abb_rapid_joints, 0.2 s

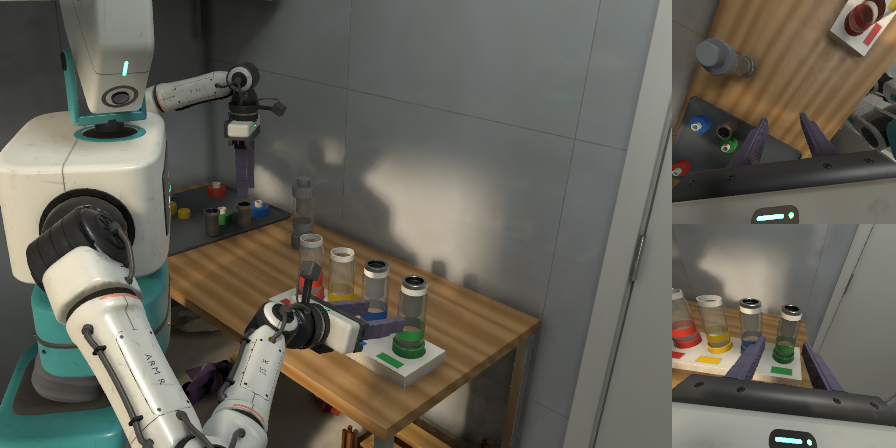R joints 37 54 -68 133 -6 -42 -115, 488 -64 979, 79 53 -31, 56 -83 0, 68. L joints 105 97 -87 117 -83 107 3, 307 466 1036, 0 -1 -100, -31 -95 1, 59. Torso joints 384. Camera 187 -981 1547, 21 90 -38, 98 -22 4
T_ROB_R: MoveAbsJ [37.0,54.1,-67.5,132.9,-6.0,-42.5,-115.4], vmax, fine, tool0;
T_ROB_R: g_MoveTo 67.9;
T_ROB_L: MoveAbsJ [105.4,97.0,-87.1,116.9,-82.8,106.8,3.1], vmax, fine, tool0;
T_ROB_L: g_MoveTo 58.8;
Set_torso [383.9];

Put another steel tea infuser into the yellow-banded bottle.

T_ROB_R: MoveAbsJ [36.7,54.0,-67.6,132.7,-6.4,-42.4,-115.3], vmax, fine, tool0;
T_ROB_L: MoveAbsJ [111.3,103.5,-92.9,113.8,-87.1,108.4,-6.9], vmax, fine, tool0;
Set_torso [386.0];
